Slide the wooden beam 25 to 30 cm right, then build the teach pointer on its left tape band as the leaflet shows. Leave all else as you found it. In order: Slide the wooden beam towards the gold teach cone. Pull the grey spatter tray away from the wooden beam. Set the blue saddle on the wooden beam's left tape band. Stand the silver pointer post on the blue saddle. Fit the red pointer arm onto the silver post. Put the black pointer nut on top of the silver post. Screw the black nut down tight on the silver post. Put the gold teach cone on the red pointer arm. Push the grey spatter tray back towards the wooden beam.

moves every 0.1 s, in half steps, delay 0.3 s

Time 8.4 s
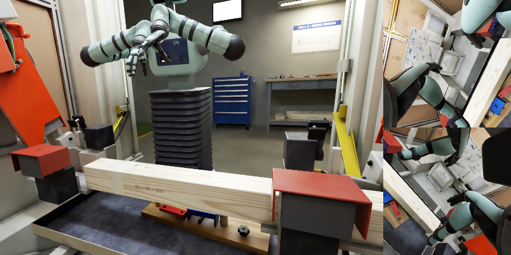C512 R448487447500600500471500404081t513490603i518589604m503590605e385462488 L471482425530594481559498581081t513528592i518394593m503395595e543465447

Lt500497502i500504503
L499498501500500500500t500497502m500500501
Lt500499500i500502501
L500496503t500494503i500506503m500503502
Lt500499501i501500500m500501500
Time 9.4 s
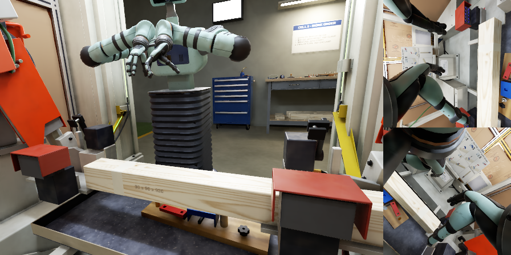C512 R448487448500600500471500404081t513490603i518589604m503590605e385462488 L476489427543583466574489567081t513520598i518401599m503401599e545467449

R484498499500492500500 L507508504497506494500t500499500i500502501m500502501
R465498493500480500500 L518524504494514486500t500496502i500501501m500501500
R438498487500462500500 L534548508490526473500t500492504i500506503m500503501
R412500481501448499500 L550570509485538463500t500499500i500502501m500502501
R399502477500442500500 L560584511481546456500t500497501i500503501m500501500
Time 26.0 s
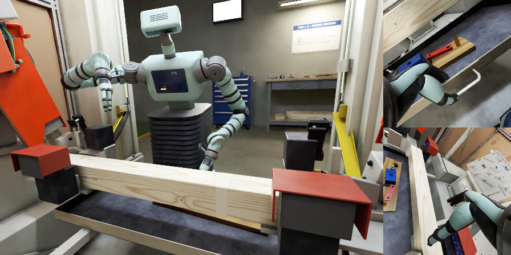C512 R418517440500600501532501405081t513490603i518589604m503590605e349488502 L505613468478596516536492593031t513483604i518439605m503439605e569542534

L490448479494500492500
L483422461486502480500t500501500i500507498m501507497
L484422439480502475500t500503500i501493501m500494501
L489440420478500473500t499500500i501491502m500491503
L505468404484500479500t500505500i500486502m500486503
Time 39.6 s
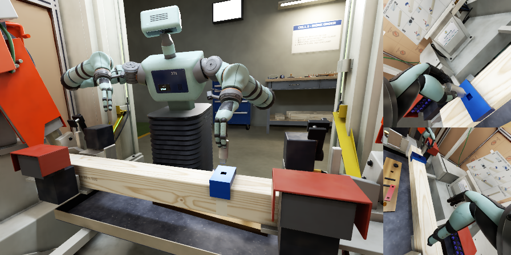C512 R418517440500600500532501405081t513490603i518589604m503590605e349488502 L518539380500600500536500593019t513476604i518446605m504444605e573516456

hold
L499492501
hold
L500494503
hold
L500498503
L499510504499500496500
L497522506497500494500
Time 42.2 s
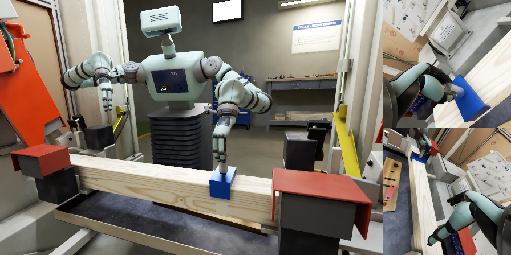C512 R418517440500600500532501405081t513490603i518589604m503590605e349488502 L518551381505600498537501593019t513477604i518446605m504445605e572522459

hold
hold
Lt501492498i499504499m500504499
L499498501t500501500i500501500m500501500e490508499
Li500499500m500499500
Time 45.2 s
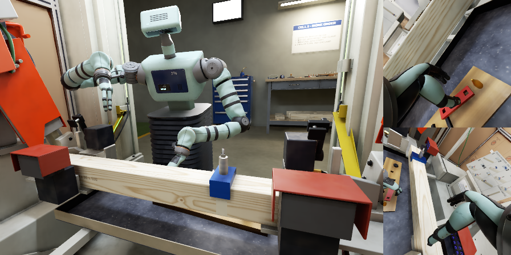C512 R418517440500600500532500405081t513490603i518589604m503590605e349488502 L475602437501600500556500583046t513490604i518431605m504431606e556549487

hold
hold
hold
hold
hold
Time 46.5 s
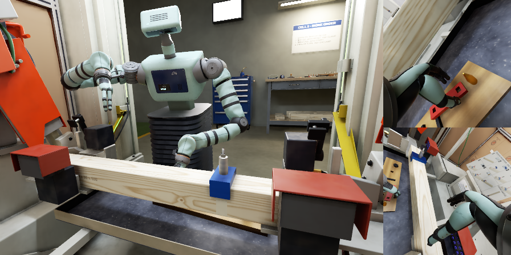C512 R418517440500600500532500405081t513490603i518589604m503590605e349488502 L476608437502600498557500582046t513490604i518431605m504431606e554550487

L500516500t500496500i500504500m500505500
Lt500494500i500509500m500509500
Lt500498500i500511500m500511500
L500496503t500497500i500505500m500505500
Lt500502500i500502500m499500500
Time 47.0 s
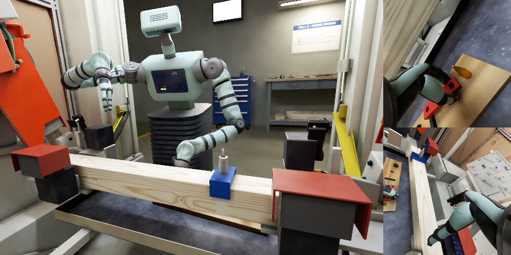C512 R418517440500600500532500405081t513490603i518589604m503590605e349488502 L476614437507600495557500582031t513482604i518438605m504438605e552551489

Lt501490498i499505499m500502499
Lt502479494i499512496m500506498
Lt503472490i499517494m501509497
hold
L500494500t502473490i500518493m500510496
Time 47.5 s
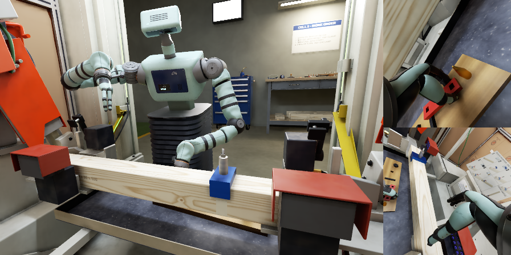C512 R418517440500600500532500405081t513490603i518589604m503590605e349488502 L476614437507600495557500582024t513479604i517443605m503443605e552551489

L500486500
L501474501
L501456501501500501500
L503436500504502504500e520488486
L507414499504510507500e535478470
L514396497506520508500e550464457
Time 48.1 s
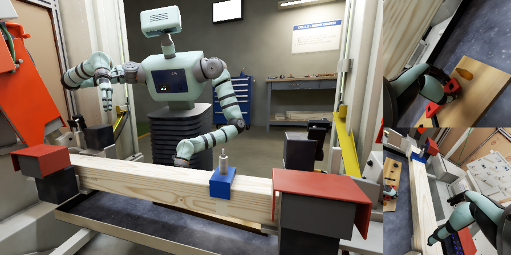C512 R418517440500600500532500405081t513490603i518589604m503590605e349488502 L476610437506600495557500582022t512479604i519445605m503443605e553551489

L525388497506540506500
L534388497503558503500t505473490i498516495
L541390495503568500500
L544392492503576500500
L539400483503580500500
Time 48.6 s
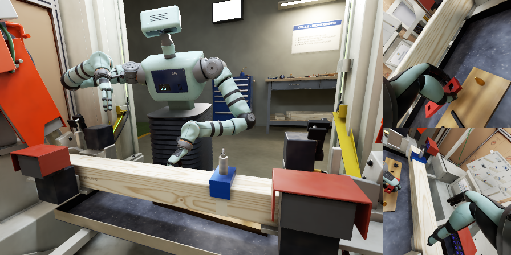C512 R418517440500600500532500405081t513490603i518589604m503590605e349488502 L480585436500600499574501567022t512479604i519445605m503443605e569537475

L535410470501578499500t502473490i499518494m501509497e519390438
L526422453501578499500e492430448
L516436438501580501500e464464445
L506454416501580501500
L497470402501578501500
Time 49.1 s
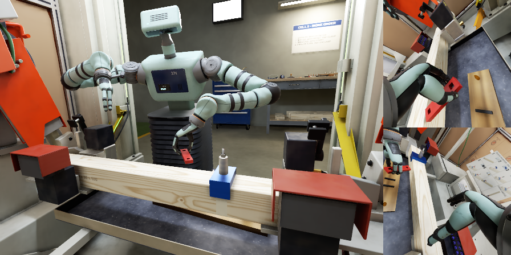C512 R418517440500600500532500405081t513490603i518589604m503590605e349488502 L490559431501600499600499501022t514478604i517444605m503444605e579506456

L490482401500576500500
L488486407500570500500
L491488429499550499500
L494492458496530499500
L496496482496514499500t500474490
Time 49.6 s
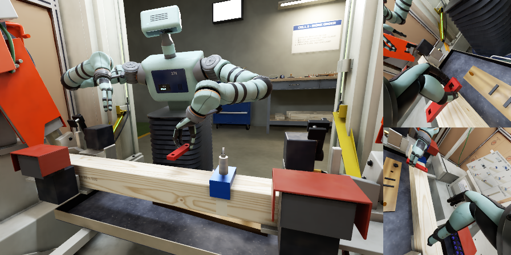C512 R418517440500600501532501405081t513490603i518589604m503590605e349488502 L490551407499600501575501434022t514478604i516444605m504444605e555504439

L496500496499504499500
L499500501
hold
hold
hold
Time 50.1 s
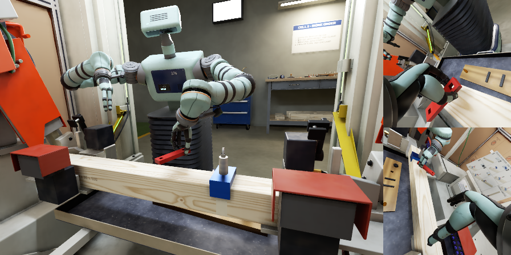C512 R418517440500600500532500405081t513490603i518589604m503590605e349488502 L489551399499600501560501420022t513478604i516444605m504443605e545502435

L500512503
L500530503
L500546503497500500500
L499552504
L499542504
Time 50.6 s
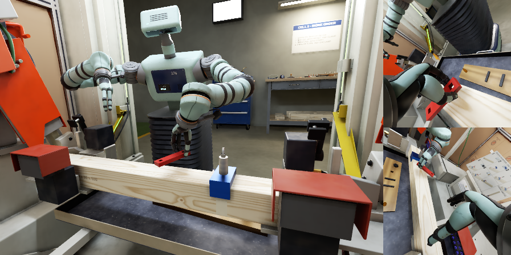C512 R418517440500600500532500405081t513490603i518589604m503590605e349488502 L489555399500600501560501420022t513478604i516444605m504443605e545504436

L499526504t501480493i501514495m500507497
L501510504t500493498i501505499m500503499
Lt500501500i500499500m500499500
L501498501t500501500i499498500m500498500
Lt500501500i499497500m500498500
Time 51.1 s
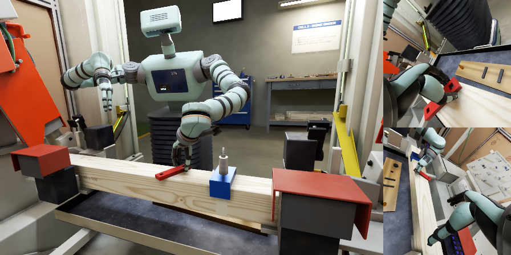C512 R418517440500600500532500405081t513490603i518589604m503590605e349488502 L488565399500600500560500420023t513479604i517444605m503443605e542509437

Lt500501500i499497500m500497500
Lt500505500i499493500m500494500
Lt500511500i500486500m500487500
Lt500512500i501485500m500487500
Lt501508500i502487500m500489500
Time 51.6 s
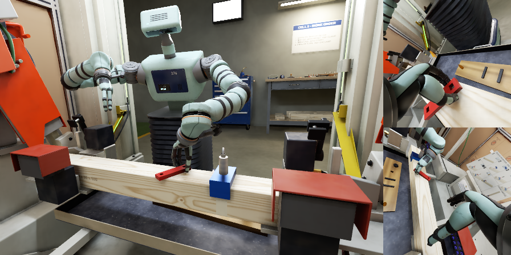C512 R418517440500600500532500405081t513490603i518589604m503590605e349488502 L488565399500600499560500420029t512482604i516441605m503440605e542509437

Lt500502500i502494500m500493500
Lt500499500i501502500
L500494503t500498500i500505500
L500484503i500503500m500499500
L500472503500492500500t500496500i500502500m500501500
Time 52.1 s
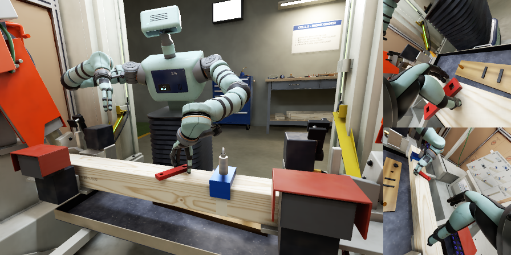C512 R418517440500600500532500405081t513490603i518589604m503590605e349488502 L488565399500600499560500420053t513492604i518426605m503427605e542509437

L501474501500464500500t501487499i500507500m500505500
L501484501500434500500t500500501i500502500
L501490501500414500500t500503500m500504500
L501494501500402500500
L501494501499396501500
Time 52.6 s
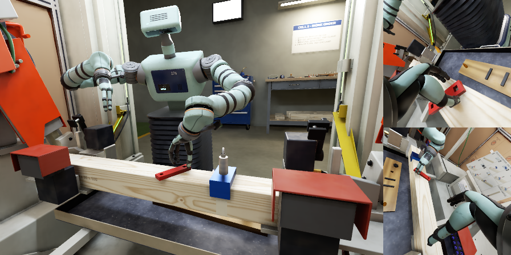C512 R418517440500600500532500405081t513490603i518589604m503590605e349488502 L488561399501600499579499439040t513484604i518433605m503429605e550509439

L501492501499394501500
L500492503500396503500
L500494503499396501500
L499494504499396501500
L497494503497396503500
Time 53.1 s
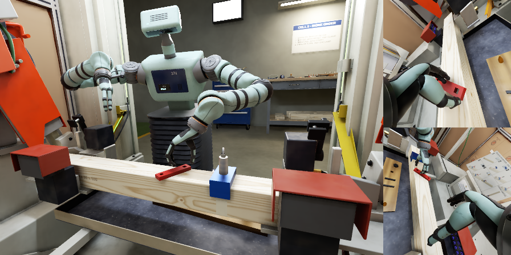C512 R418517440500600500532500405081t513490603i518589604m503590605e349488502 L489560399502600500595498530047t513490604i518431605m503430605e569507448

L499494501497394500500
L500492500497394500500
L500492500497394500500
L500492500499394499500
L499492501499402496500
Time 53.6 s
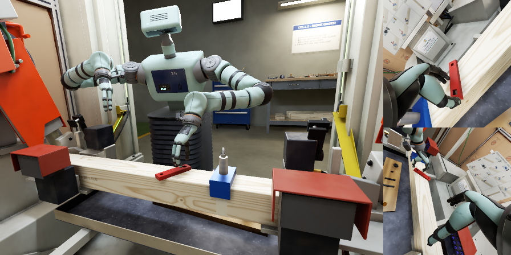C512 R418517440500600500532501405081t513490603i518589604m503590605e349488502 L488559400500600501527499596047t513490604i518431605m503431605e565514449

L499494501499416496500
L499492501497438497500
L499490501497462497500
L500494503500482497500
L500500503
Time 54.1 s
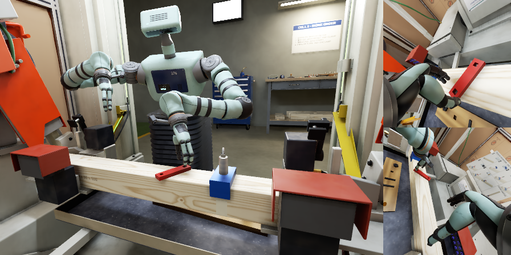C512 R418517440500600500532500405081t513490603i518589604m503590605e349488502 L488558399499600501447499585047t513490604i518431605m503431605e545526448

hold
hold
hold
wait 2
L501496504
hold
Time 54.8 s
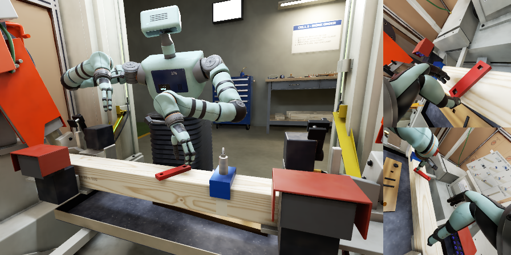C512 R418517440500600500532500405081t513490603i518589604m503590605e349488502 L488558399500600501441500580047t513490604i518431605m503431605e542527448

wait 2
L499510501t500499500m500501500
L497522500499500501500t500497500i500503500m500503500
L497526500i500502500m500501500
L500526500t500489499i500507500m500503500
L501514501t500496500i500504500m500504500
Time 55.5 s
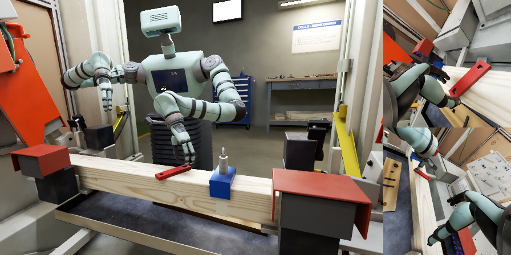C512 R418517440500600500532500405081t513490603i518589604m503590605e349488502 L488559399500600501441500580047t513490604i518431605m503431605e542527448

Lt500492500i500509500m500510500
L500496503t500492500i500510500m500512500
Lt500497500i500503500m500504500
Lt501489497i500507498m500502499
Lt502479493i499513496m500504498
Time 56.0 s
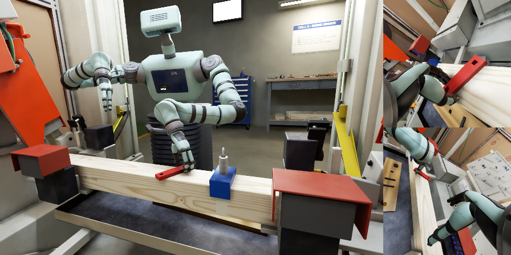C512 R418517440500600500532500405081t513490603i518589604m503590605e349488502 L488565399500600500441500580029t513481604i518440605m503439605e542528449

Lt502474490i499517494m500507497
Lt502476491
Lt503475491i500519494m500509497
hold
L501486501e499492493
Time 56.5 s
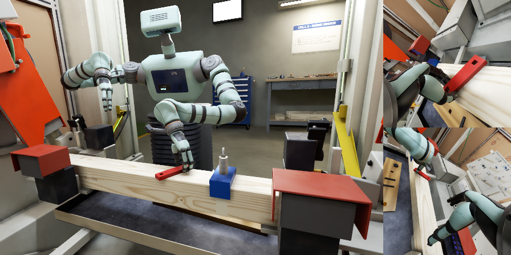C512 R418517440500600500532500405081t513490603i518589604m503590605e349488502 L488565399500600500441500580022t513477604i517442605m503441605e542528449

L501474501e501490490
L510460498499508499500
L524450493500520500500
L552442484501544501500
L576438474501566501500
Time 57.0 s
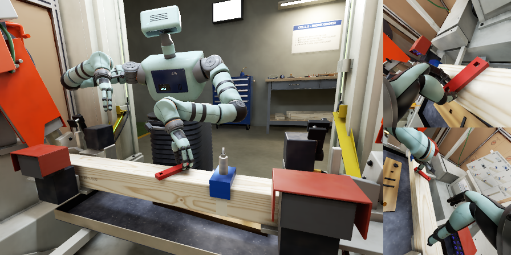C512 R418517440500600500532500405081t513490603i518589604m503590605e349488502 L488563399500600500441500580022t513477604i519443605m503442605e542527448

L584432465500576500500
L580428461500576500500
L569428455499574501500
L556430454499566501500
L538446464499548501500
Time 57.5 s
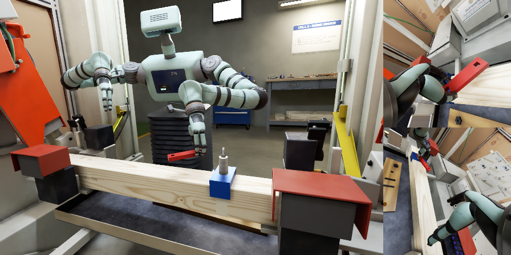C512 R418517440500600500532500405081t513490603i518589604m503590605e349488502 L505546392500600501490499599022t513477604i519443605m503442605e571509450

L522466477499530501500
L511484489
L504496496
L501502499
hold
